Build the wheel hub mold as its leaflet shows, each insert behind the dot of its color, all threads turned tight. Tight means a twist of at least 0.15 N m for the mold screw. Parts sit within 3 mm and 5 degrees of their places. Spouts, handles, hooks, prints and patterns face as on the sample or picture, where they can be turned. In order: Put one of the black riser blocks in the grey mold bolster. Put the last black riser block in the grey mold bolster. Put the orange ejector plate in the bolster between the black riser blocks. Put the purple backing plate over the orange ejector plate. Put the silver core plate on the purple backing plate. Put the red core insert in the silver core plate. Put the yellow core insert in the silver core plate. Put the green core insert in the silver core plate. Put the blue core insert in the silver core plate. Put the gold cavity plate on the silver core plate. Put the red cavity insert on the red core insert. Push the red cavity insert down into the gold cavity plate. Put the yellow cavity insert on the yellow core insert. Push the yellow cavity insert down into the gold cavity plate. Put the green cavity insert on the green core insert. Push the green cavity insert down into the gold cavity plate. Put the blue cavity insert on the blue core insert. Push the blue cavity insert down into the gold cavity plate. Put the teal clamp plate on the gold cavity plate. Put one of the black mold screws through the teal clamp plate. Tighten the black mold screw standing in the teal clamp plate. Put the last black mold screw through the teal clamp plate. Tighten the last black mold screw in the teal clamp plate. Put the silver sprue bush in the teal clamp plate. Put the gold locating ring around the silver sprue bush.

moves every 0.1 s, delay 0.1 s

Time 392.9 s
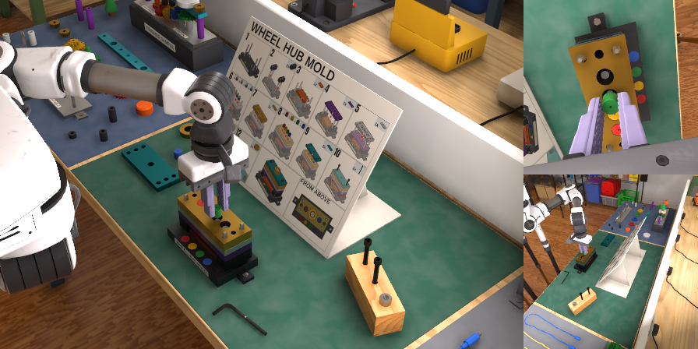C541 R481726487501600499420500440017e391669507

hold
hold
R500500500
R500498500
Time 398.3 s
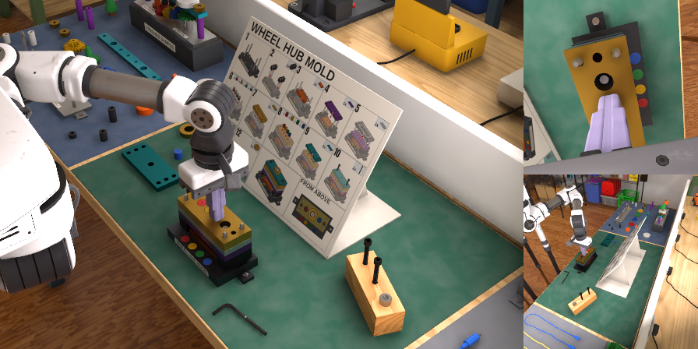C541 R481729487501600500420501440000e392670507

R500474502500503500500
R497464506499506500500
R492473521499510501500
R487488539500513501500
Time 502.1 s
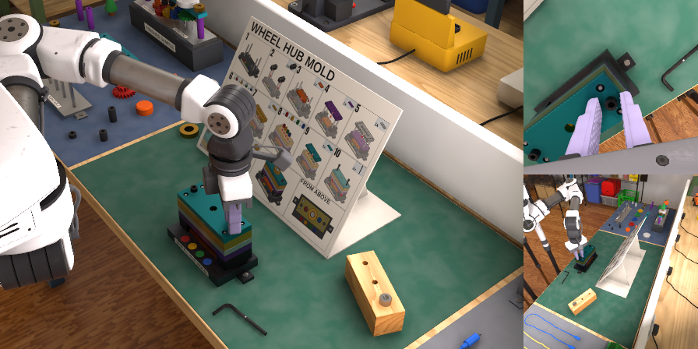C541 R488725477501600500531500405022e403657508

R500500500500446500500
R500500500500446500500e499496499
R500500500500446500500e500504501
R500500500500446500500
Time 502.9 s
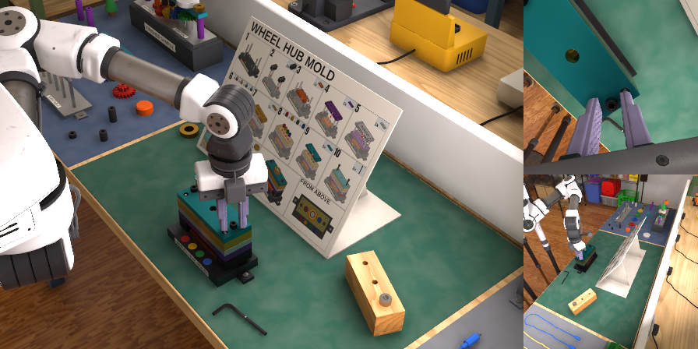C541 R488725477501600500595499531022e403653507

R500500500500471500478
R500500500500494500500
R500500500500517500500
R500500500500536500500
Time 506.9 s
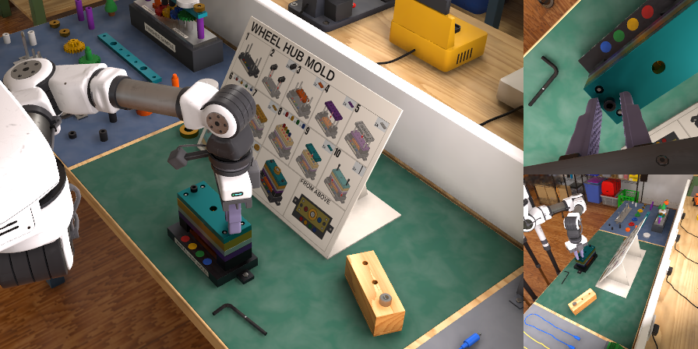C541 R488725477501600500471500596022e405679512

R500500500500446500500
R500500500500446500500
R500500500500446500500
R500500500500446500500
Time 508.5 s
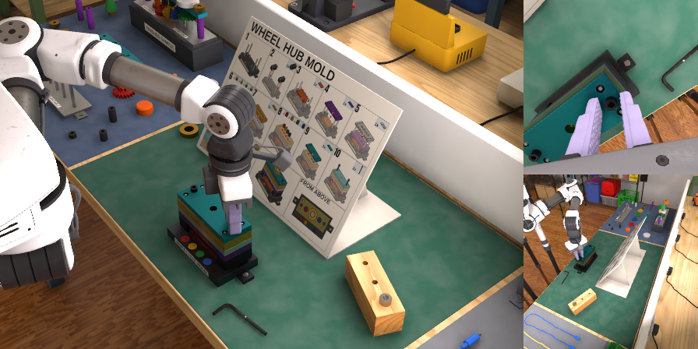C541 R488725477501600500530500405022e403659508

R500500500500446500500e499487496
R500500500500446500500
R500500500500446500500e499502501
R500500500500446500500
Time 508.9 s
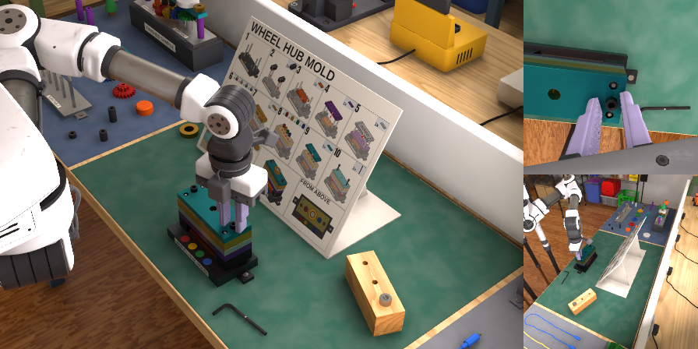C541 R488725477501600500589499454022e403652506

R500500500500447500500e500496499
R500500500500446500500e499502501
R500500500500448500500e498505502
R500500500500457500500
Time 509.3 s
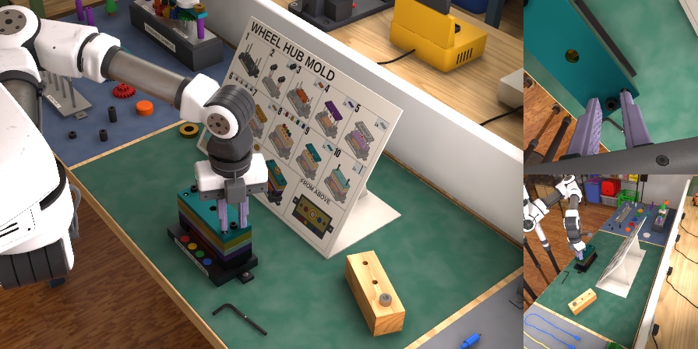C541 R488725477501600500595499531022e403653507

R500500500500471500478
R500500500500494500500
R500500500500516500500
R500500500500536500500
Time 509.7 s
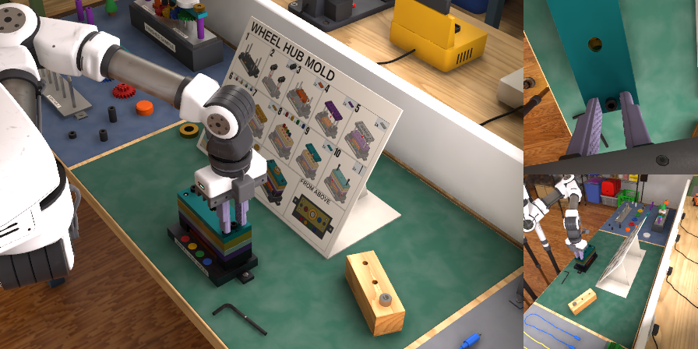C541 R488725477501600500583499555022e403652506

R500500500500548500500
R500500500500553500500e499520506
R500500500500554500500
R499500500500554500500
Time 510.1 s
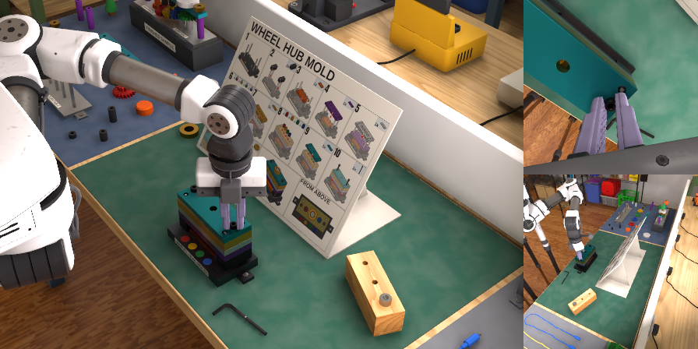C541 R488725477501600500599499490012e403658508

R499500500500554500500
R499500500500554500500
R499500500500554500500
R499500500500554500500
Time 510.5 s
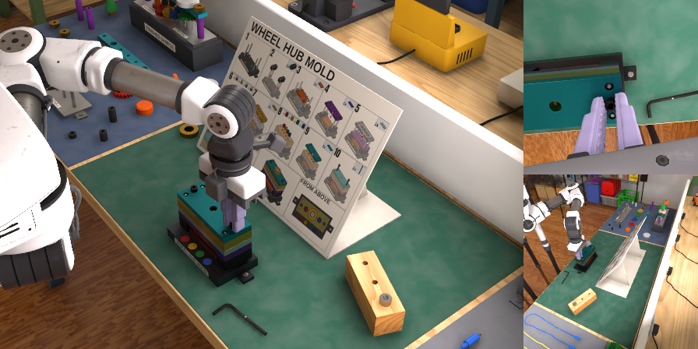C541 R488725477501600500563499422012e403664509

R499500500500554500500
R499499500500554500500e502514502
R498499501500554500500
R498499501500553500500
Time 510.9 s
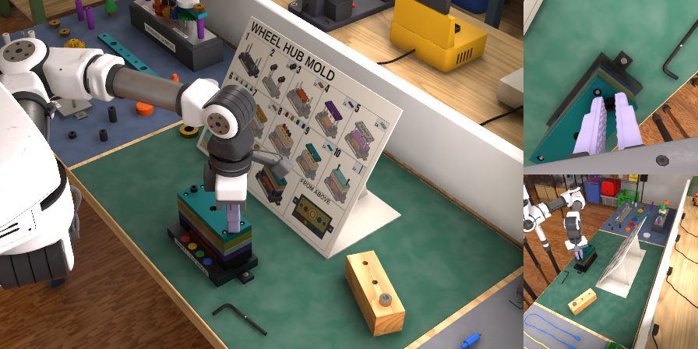C541 R488725477501600500489500401012e404669510

R498499501500553500500
R499499501501554500500
R499499501501554500500
R499499501501554500500
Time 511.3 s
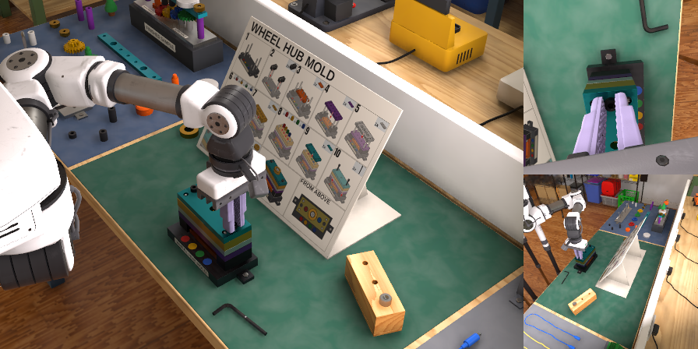C541 R488725477501600499422501438012e404674511

R499499502501554500500
R499499502501554500500e502512501
R499499502501553500500
R499499502500553500500e500493499
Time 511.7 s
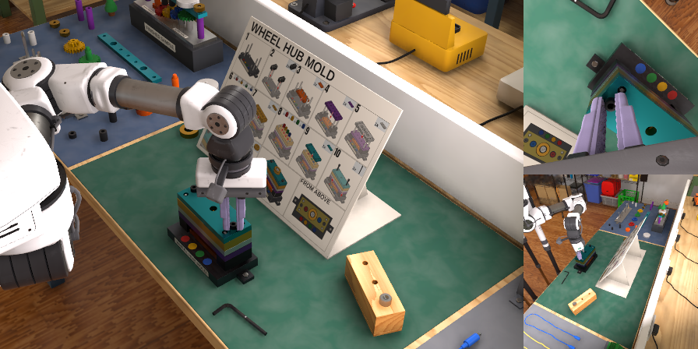C541 R488725477501600500401501511012e405679511

R499499502500554500500e498488499
R500499502501554500500
R500499502501554499500
R500499502501554499500
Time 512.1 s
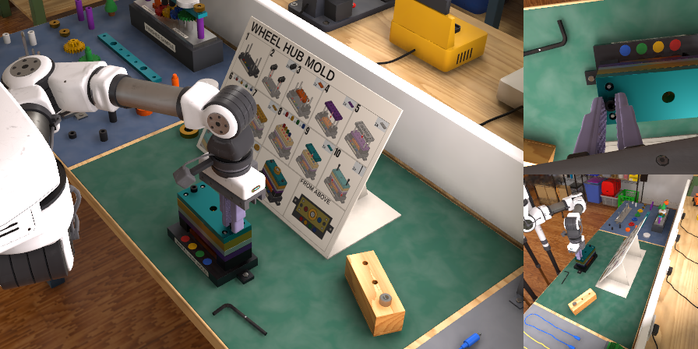C541 R488725477501600499446501584012e405679511

R500499502501552500500
R500499501501543500500
R500499501501531500500
R500499501500517500500
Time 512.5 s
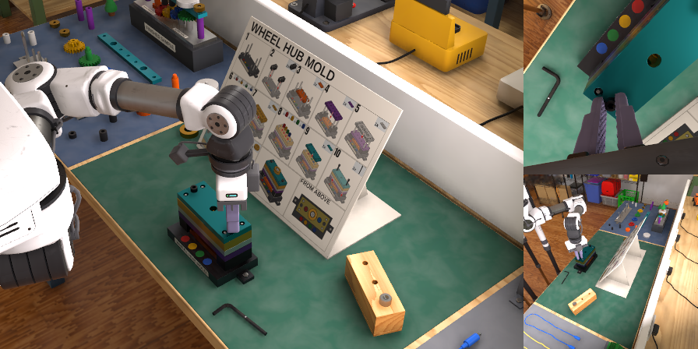C541 R488725477501600500501500600012e405681512

hold
hold
hold
R500499501501488500510
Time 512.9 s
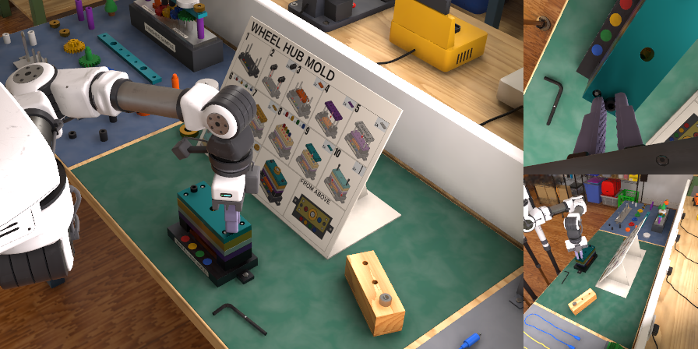C541 R488725477500600500511500599012e405682512

R500499501501476500500
R500499501500462500500
R500499501500451500500
R500499500500446500500
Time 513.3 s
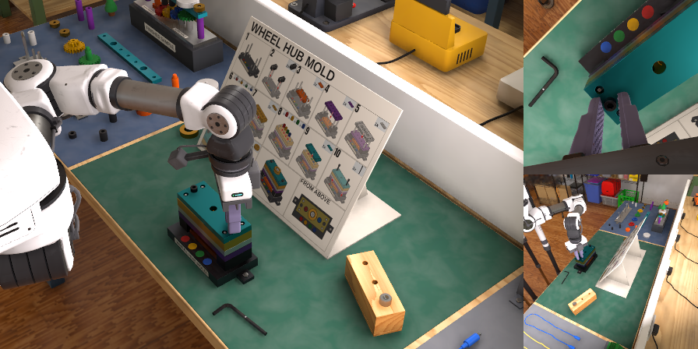C541 R488725477500600500471500596022e405680512

R500500500500446500500
R500500500500446500500
R500500500500446500500e500493499
R500500500500446500500
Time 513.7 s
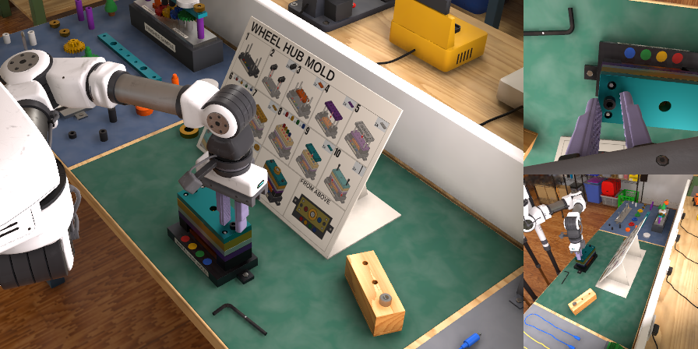C541 R488725477501600500412500547022e404675511

R500500500500446500500
R500500500500446500500
R500500500500446500500
R500500500500446500500
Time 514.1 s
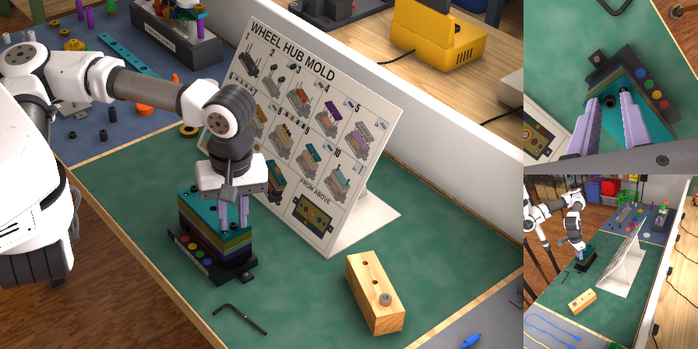C541 R488725477500600500404501470022e404671511

R500500500500446500500
R500500500500446500500
R500500500500446500500
R500500499500446500500
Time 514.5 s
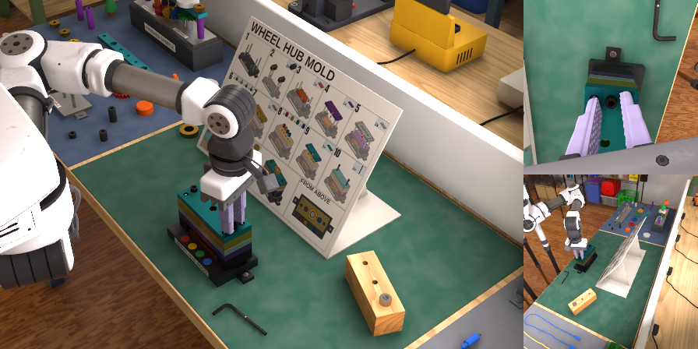C541 R488725477500600500454500411022e403666510

R500500500500447500500e498490498
R500500500500447499500
R500500500500446500500
R500500500500446500500
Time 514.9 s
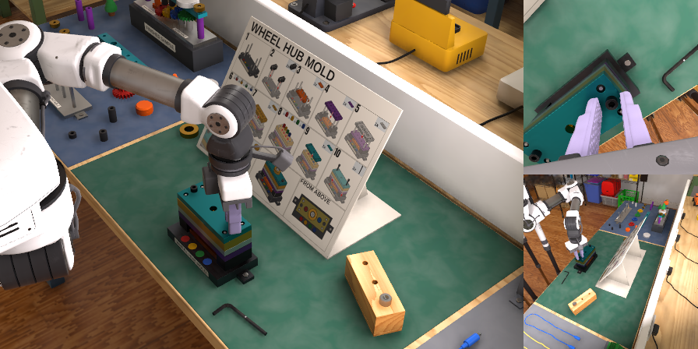C541 R488725477501600500530500405022e403660509

R500500500500446500500
R500500500500446500500
R500499500500446500500e499490497
R500499500500446500500e500503501
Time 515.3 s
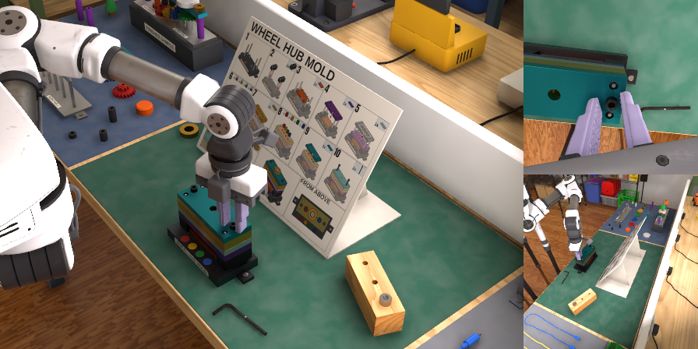C541 R488725477501600500589499454022e403653507

R500500500500446500500
R500501500500446500500e501492497
R500500500500448500500e499503501
R500500500500457500500e500507502
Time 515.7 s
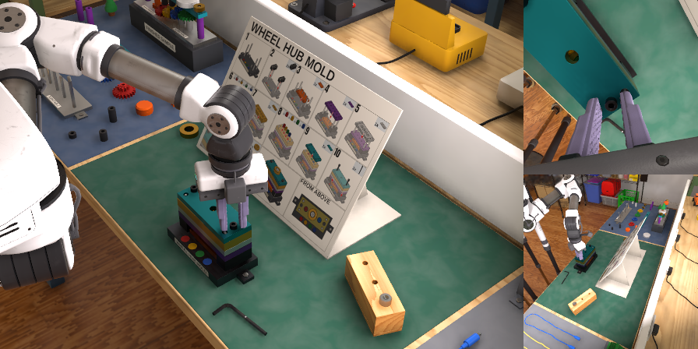C541 R488725477501600500595499531022e403651506

R500500500500471500478
R500500500500494500500
R500500500500517500500
R500500500500536500500
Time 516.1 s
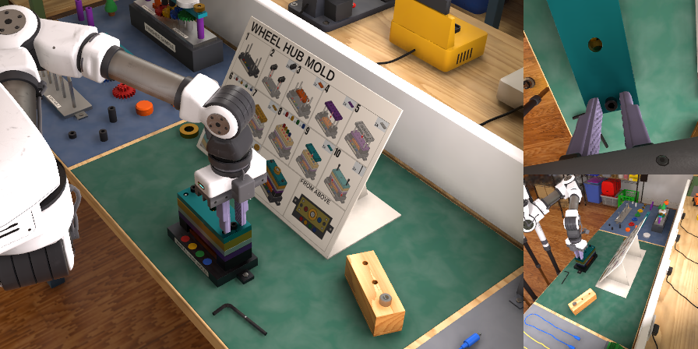C541 R488725477501600500583499555014e403653506

R500500500500548500500
R500500500500553500500e499520506
R500500500500554500500
R499500500500554500500
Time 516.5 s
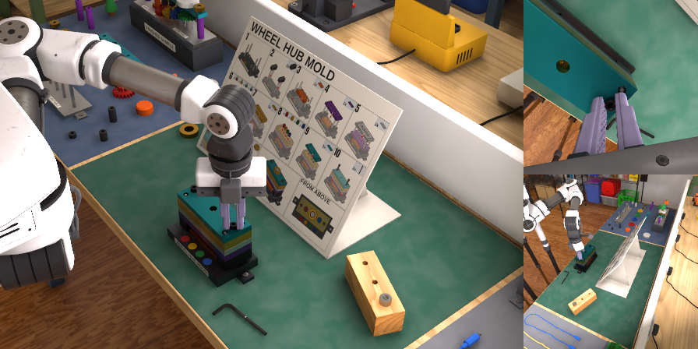C541 R488725477501600500599499490012e403659508

R499500500500554500500
R499500500500554500500
R499500500500554500500
R499500500500554500500
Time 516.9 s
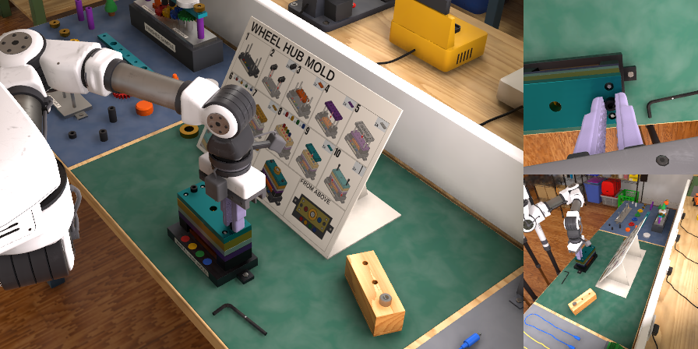C541 R488725477501600500563499422012e403665510

R499500500500554500500
R498500500500553500500e500514502
R498499501500553500500
R498499501501554501500
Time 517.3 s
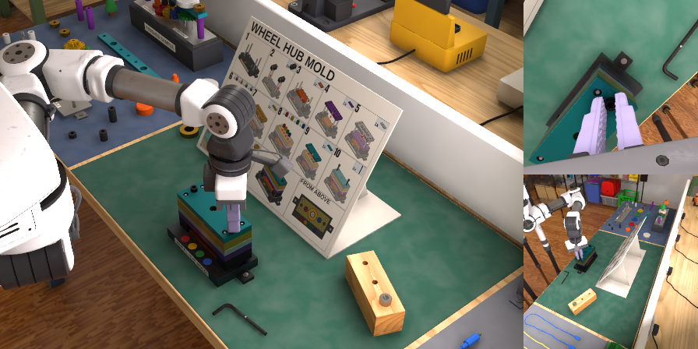C541 R489725477502600499490499401012e403670510

R498499501501554501500
R498499501501554500500
R499499501500554500500
R499499502500554500500e501512501
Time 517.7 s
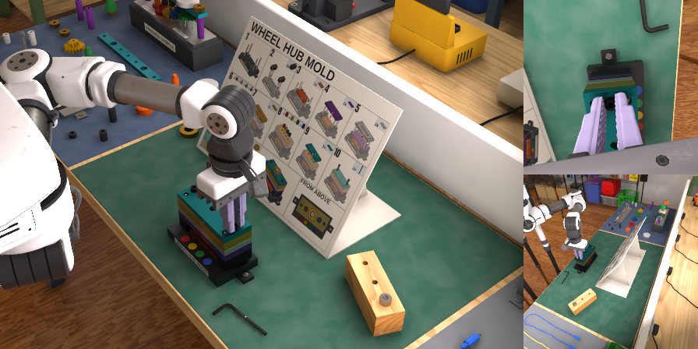C541 R488725477501600500422501438012e404675511

R499499502501554500500
R499499502501553500500
R499499501501554501500e502496500
R499499501501554500500e499490499
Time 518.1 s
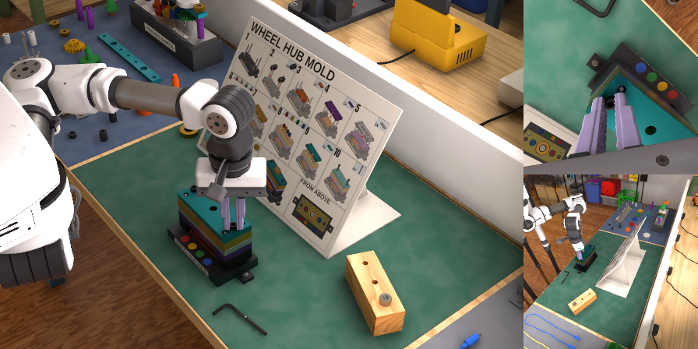C541 R488725477501600500401501511011e405679511

R500500500500495500500e501501500
hold
hold
hold
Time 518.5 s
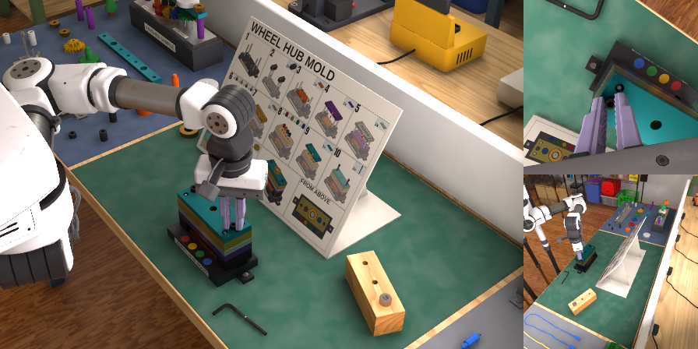C541 R488725477501600500401501516011e405679511

hold
R500500500500506500500
R500500500500512500500
R500500500500515500500
R500500500500515500500
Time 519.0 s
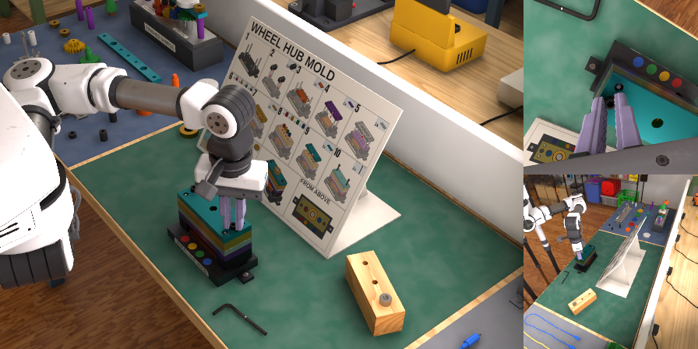C541 R488725477501600500403501523011e405679511

R500500500500510500500
hold
hold
R500500500500506500500
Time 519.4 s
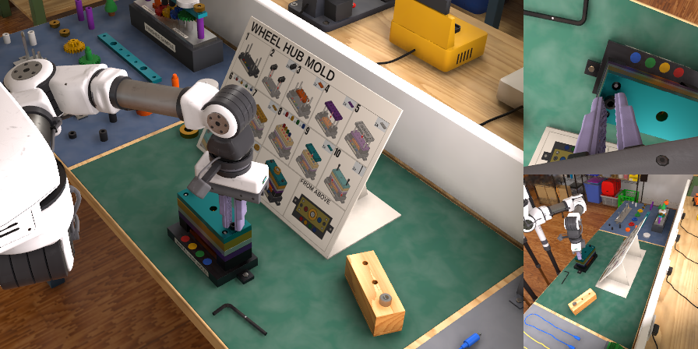C541 R488725477501600500407501536011e405680512

R500500500500512500500
R500500500500515500500
R500500499500514500500
R499500500500509500500
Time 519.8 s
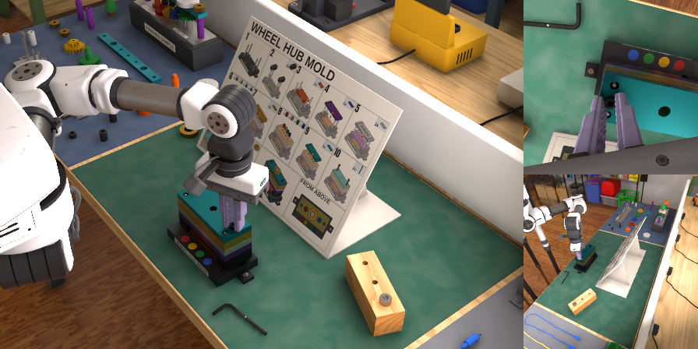C541 R488725477501600499413501548012e405680512

hold
R500500500
hold
R500500500500500500512
hold
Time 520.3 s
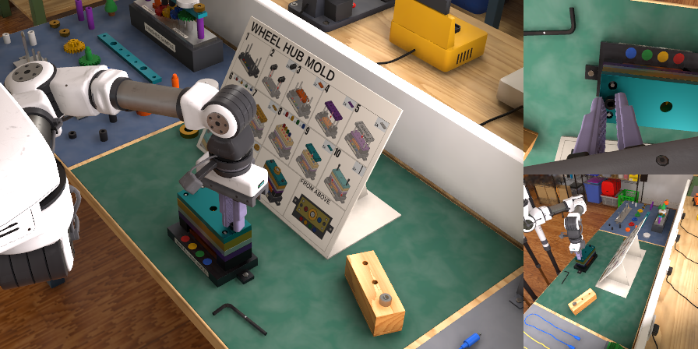C541 R488725477501600499417501555012e405681512

hold
hold
R500500500500499500500
R500500500500489500500
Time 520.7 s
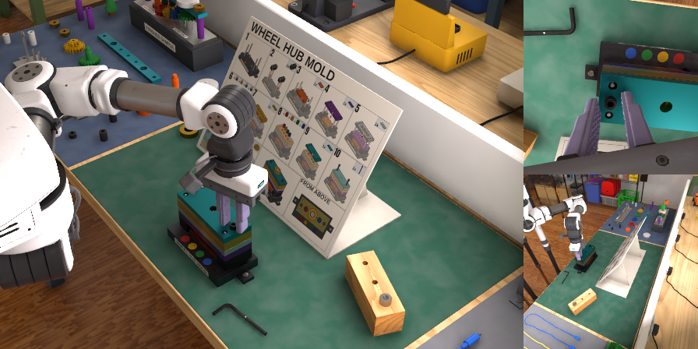C541 R488725477501600499416501555024e405681512

R500500500500477500500
R500500500500463500500
R500500500500454500500
R499500500500458500500
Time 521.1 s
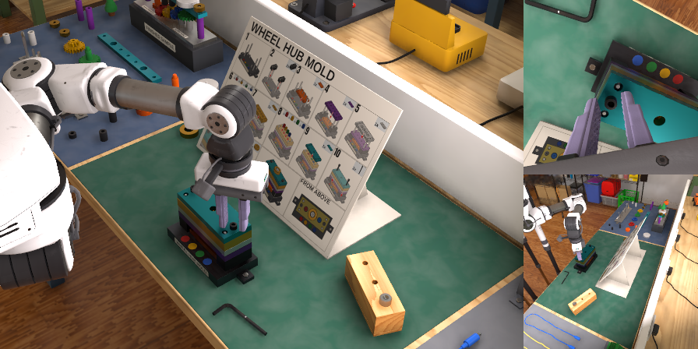C541 R488725477501600500402501518024e405679511

R500499500500469500500
R501493500500483500500
R504488500500494500512
R518486499500497500500
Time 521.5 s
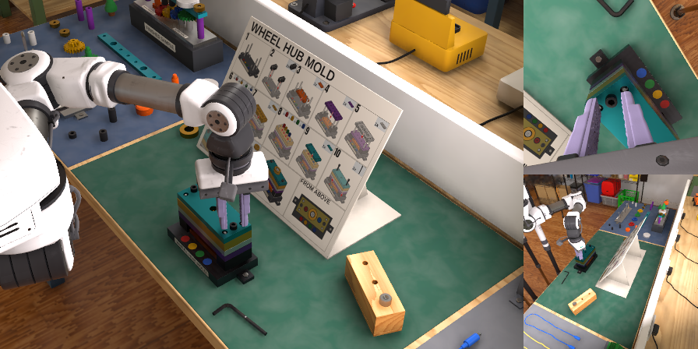C541 R489723477501600500402501479024e404675511

R534487498500495500500e539492504
R547492498500493501500
R554498498500492501500
R557500498500492500500
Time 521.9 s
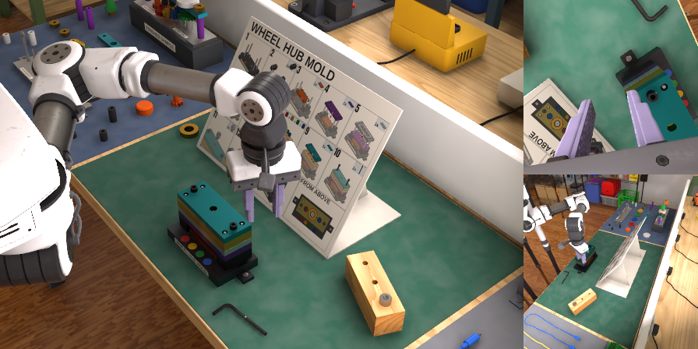C541 R504719476500600500404500472036e418672513

R557501497500491500500
R556502492500490500500
R554503485500490500500
R548505474501491499500
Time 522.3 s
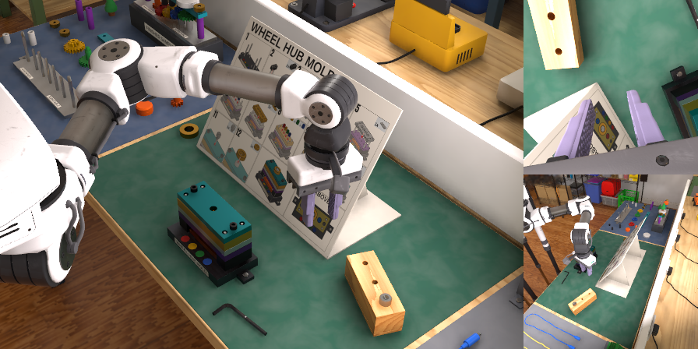C541 R528719474499600499409499459036e442669510

R542507464501491499500
R533509456500491499500
R527510453500491499500
R521513455501492499500
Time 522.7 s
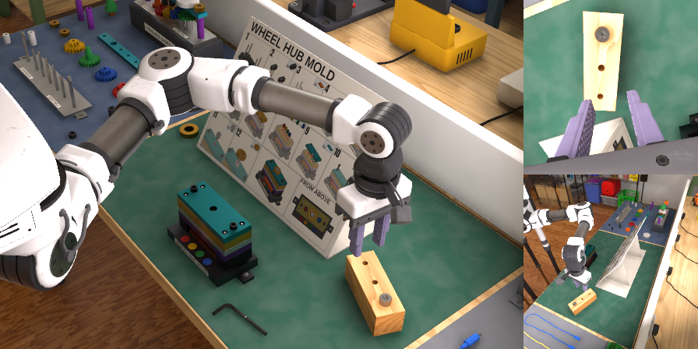C541 R544722458500600500415500447036e463669502

R517516461500494499500
R510517476500496499500e516512491
R504515491e507513497
R501509498e501506500
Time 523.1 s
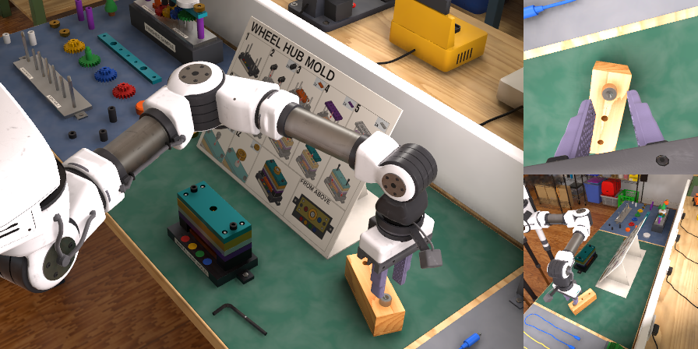C541 R550728444501600500420501440036e475671495

hold
R500500500
hold
hold
hold
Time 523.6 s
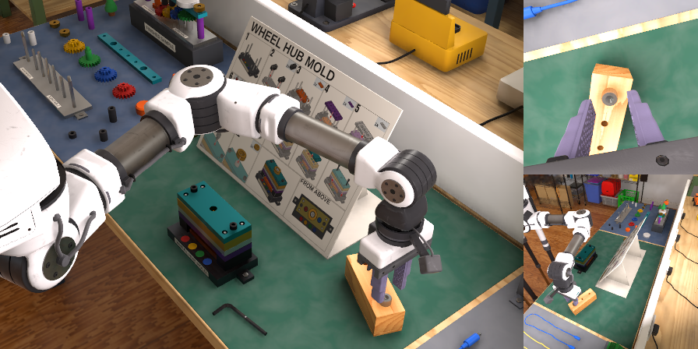C541 R550730444501600500420501440036e475673495

R500503501
R499507503
R499512504499500500500
R499514503
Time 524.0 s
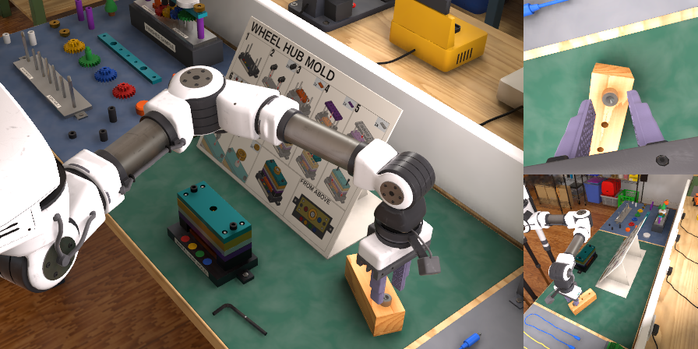C541 R550732445501600500420501440036e475674496

R500513502
R500509500
R500505500
hold
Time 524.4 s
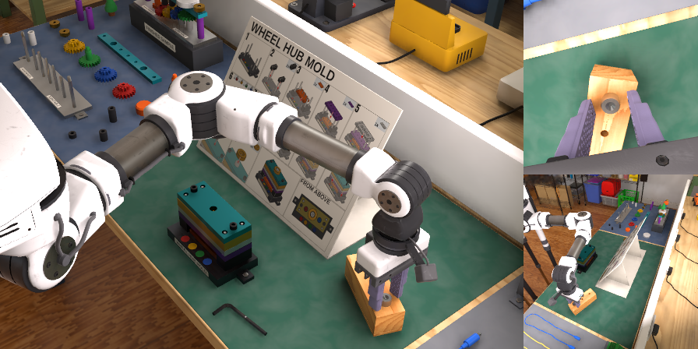C541 R550737445501600499420501440036e474676496

hold
R500500500500500500464
hold
hold
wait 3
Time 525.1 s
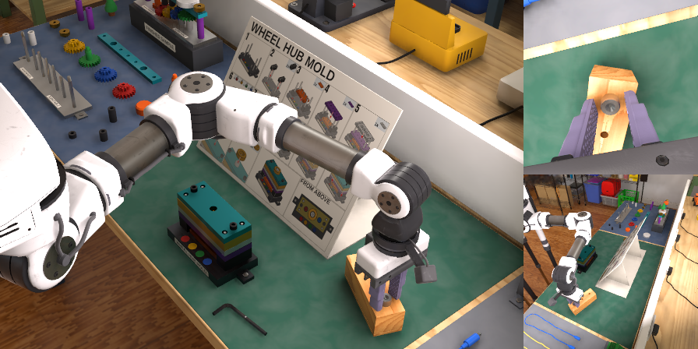C541 R550737445501600499420501440023e474677496

hold
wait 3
R500493500
R499485501
R494473504
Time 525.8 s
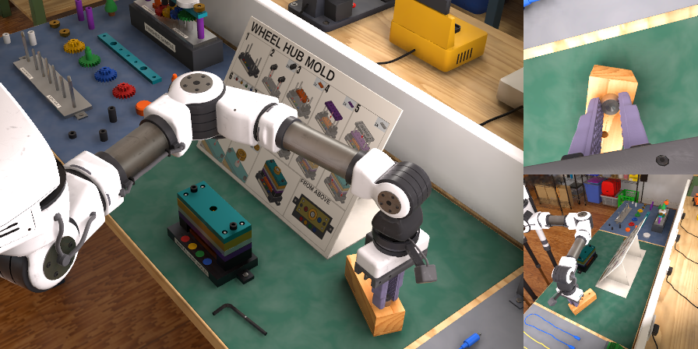C541 R550736445501600499420501440018e474676496

R487465508
R473470517
R459482525
R452489530
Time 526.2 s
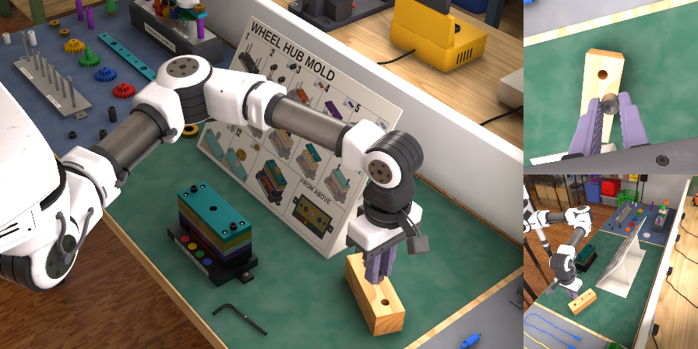C541 R544724449502600500420501440018e468670500

R452491530
R452492529
R452492529
R451491530e443502511
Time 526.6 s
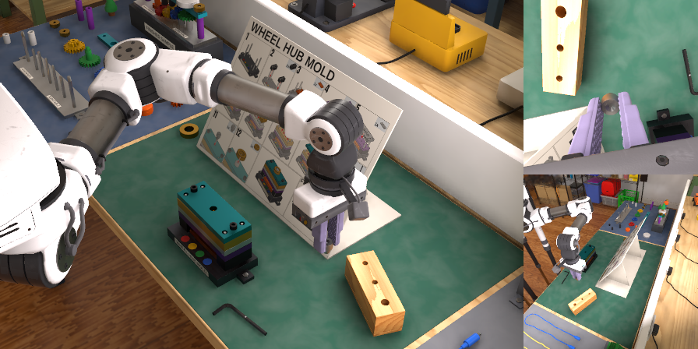C541 R524720462502600499420501440018e446668509

R451491530e443504507
R452492529
R452492529500500501500
R452492530
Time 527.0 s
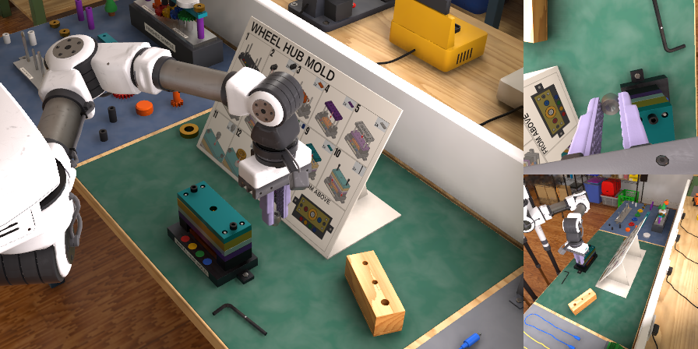C541 R503716474501600499420501440018e421669512

R453494529e441494489
R458502526e446491486
R466511521e457499487
R481516512500501500500e476508493
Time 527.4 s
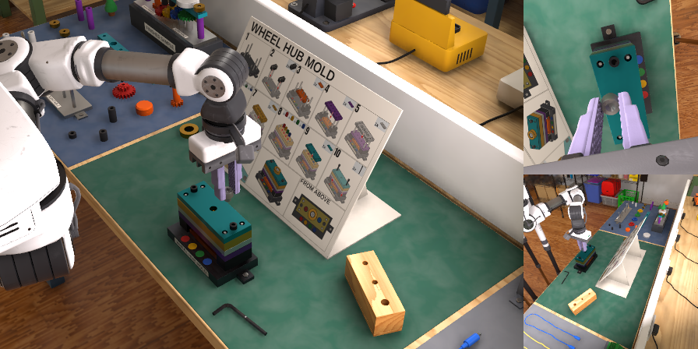C541 R484714486501600500420500440018e396668508

R493516505e491507497
R499510501e499505500
Re501501500
hold
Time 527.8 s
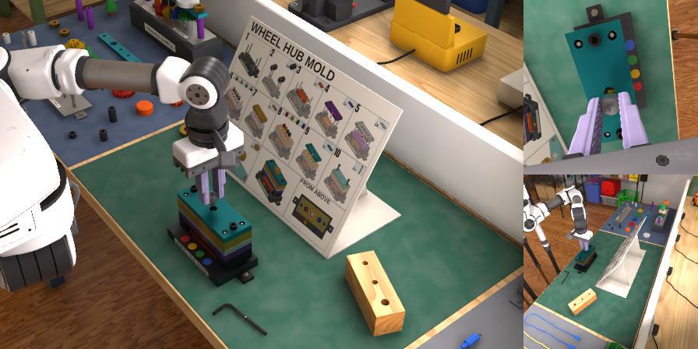C541 R479721490501600500419500441018e389671506

hold
R501503499
R501507499
R501507499
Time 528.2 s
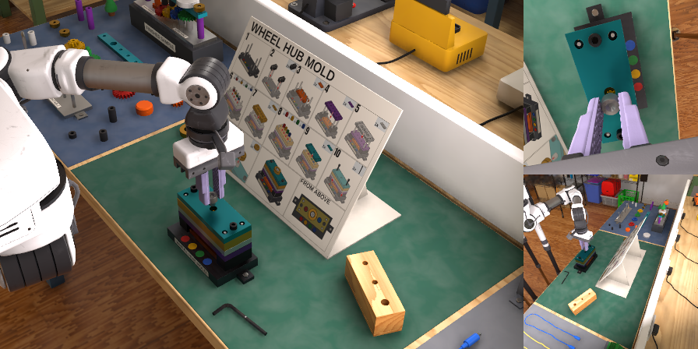C541 R479721490501600500419500441018e389670506

R500505500
hold
hold
hold
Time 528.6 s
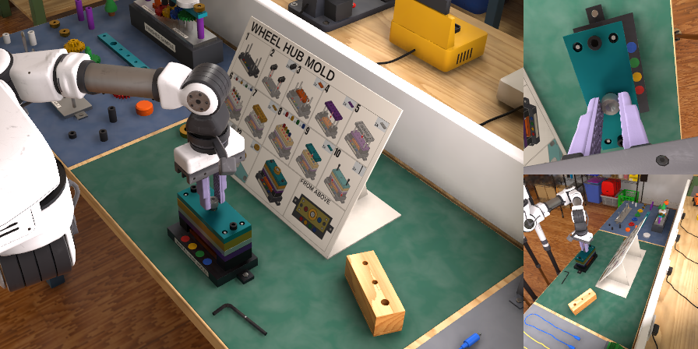C541 R479723489501600500419501441018e390672507

R500503500
R500505500
R500507500
R500508500
R500509500
